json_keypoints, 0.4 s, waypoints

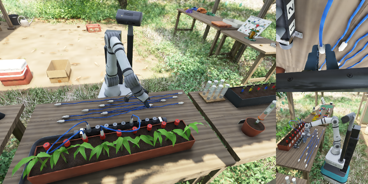R 457 298 72, -5 48 -87, -81 -53 -24, 12. Base. Camera 1111 208 726, -77 3 -64, -2 100 6
{"arm": {"points": [463.2, 239.7, 177.4, 470.2, 306.2, 76.4, 443.9, 289.1, 68.5]}, "base": [0.0, 0.0, 0.000]}

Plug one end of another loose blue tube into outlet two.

{"arm": {"points": [457.7, 255.1, 201.3, 480.0, 300.2, 91.9, 469.0, 284.7, 85.1]}}
